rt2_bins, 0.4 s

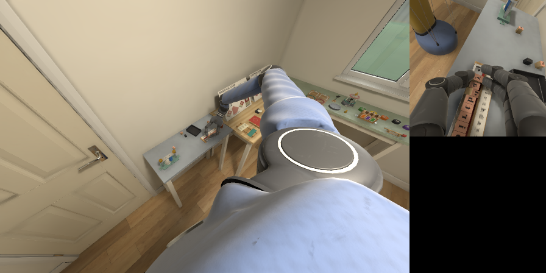R 656 -626 53, -5 69 -72, 95 25 18, 13, tips 0 -18 176, 15 15 177, -15 20 178. Base. Head -43 49. Camera 113 -65 935, 48 -45 -76, -68 -73 0

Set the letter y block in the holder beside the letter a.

0 128 128 125 129 116 128 255 128 128 128 128 128 128 128 128 128 128 128 128 128 128
